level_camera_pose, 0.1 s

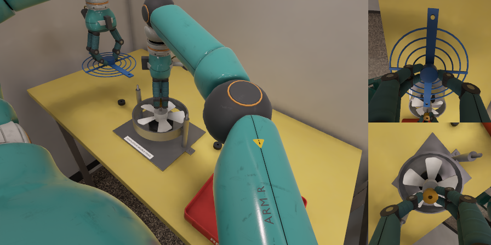R -46 359 479, 0 100 -1, 12 -1 -99, 21, tips 0 -20 145, 12 18 146, -12 19 147. L -225 306 622, 1 100 0, 64 -1 77, 26, tips 0 22 145, 12 -20 146, -12 -21 146. Base. Camera 488, 4 68 73, 100 -7 0
R488590370500600499512499401021t500500500i500500500m500500500 L444577405501600500564499577026t500500500i500500500m500500500 B500500500

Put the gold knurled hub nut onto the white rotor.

R489590369500600500512500401007t500518492i500486495m500484494 L444576405501600500564499577011t500483494i500515495m500516495
